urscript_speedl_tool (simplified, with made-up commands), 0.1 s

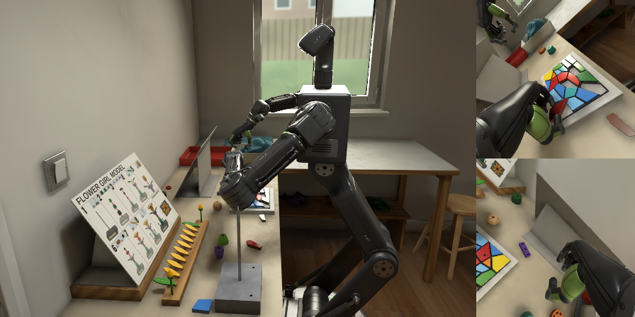R 2 472 1597, -1 100 0, -100 -1 -9, 21, tips 16 21 107, 17 72 108, 6 43 74, -10 40 66, -22 39 60. L -1 592 1299, 0 100 0, -9 0 -100, 9, tips 18 -30 107, 18 -62 108, 7 -45 63, -10 -42 56, -22 -42 51. Base. Camera 1438, -1 31 95, 100 2 0

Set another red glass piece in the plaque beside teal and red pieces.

right: speedl(in_tool([0.000, 0.000, 0.000, 0.00, 0.00, 0.00]), a=5)
right: rq_move(198)
right: set_thumb([0.000, 0.000, 0.000])
right: set_index([0.000, 0.000, 0.000])
right: set_middle([0.000, 0.000, 0.000])
right: set_ring([0.000, 0.000, 0.000])
right: set_little([0.000, 0.000, 0.000])
left: speedl(in_tool([0.022, -0.091, 0.002, 0.06, 0.07, 1.16]), a=5)
left: rq_move(255)
left: set_thumb([0.000, 0.000, 0.000])
left: set_index([0.000, 0.000, 0.000])
left: set_middle([0.000, 0.000, 0.000])
left: set_ring([0.000, 0.000, 0.000])
left: set_little([0.000, 0.000, 0.000])
set_base([0.000, 0.000, 0.00])
